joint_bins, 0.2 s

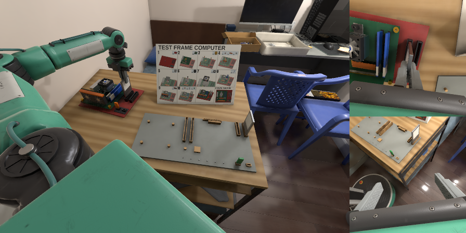R joints 133 72 -124 119 -50 54 137, 502 -244 287, 18 66 -73, 97 -22 4, 110. L joints 90 90 -92 89 90 -88 20, 463 680 123, 0 0 -100, 37 -93 0, 6. Torso joints 602. Base. Head 40 47. Camera 115 52 573, 52 44 -73, 64 -77 0

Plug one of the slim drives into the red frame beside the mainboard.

128 128 128 128 128 128 128 255 126 128 127 128 128 130 128 0 128 128 128 128 128 128
